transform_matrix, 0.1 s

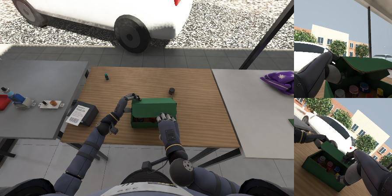R 352 -59 169, 54 9 -84, 83 12 55, 46, tips 15 17 124, 21 78 125, 4 79 125, -13 80 121, -28 81 109. L 499 43 135, 39 -85 -37, -70 -1 -71, 9, tips 16 -40 121, 21 -61 124, 4 -65 124, -12 -65 122, -27 -67 109. Base. Head 0 54. Camera 122 0 706, 58 0 -81, 0 -100 0
right matrix: -0.147 0.830 0.539 0.352 0.989 0.119 0.086 -0.059 0.007 0.546 -0.838 0.169; gripper: 0.046; thumb: 0.015 0.017 0.124; index: 0.021 0.078 0.125; middle: 0.004 0.079 0.125; ring: -0.013 0.080 0.121; little: -0.028 0.081 0.109
left matrix: -0.596 -0.702 0.389 0.499 -0.534 -0.015 -0.845 0.043 0.599 -0.712 -0.366 0.135; gripper: 0.009; thumb: 0.016 -0.040 0.121; index: 0.021 -0.061 0.124; middle: 0.004 -0.065 0.124; ring: -0.012 -0.065 0.122; little: -0.027 -0.067 0.109
base: 0.000 0.000 0.000
head: 0.001 0.950

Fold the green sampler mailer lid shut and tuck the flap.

right matrix: -0.094 0.899 0.428 0.382 0.996 0.083 0.046 -0.053 0.006 0.430 -0.903 0.190; gripper: 0.048; thumb: 0.015 0.015 0.125; index: 0.021 0.079 0.125; ring: -0.013 0.079 0.121
left matrix: -0.596 -0.703 0.389 0.502 -0.535 -0.014 -0.844 0.040 0.599 -0.711 -0.368 0.137; gripper: 0.000; thumb: 0.016 -0.048 0.119; index: 0.021 -0.053 0.122; middle: 0.004 -0.062 0.123; ring: -0.012 -0.062 0.122; little: -0.027 -0.065 0.109
head: 0.000 0.948
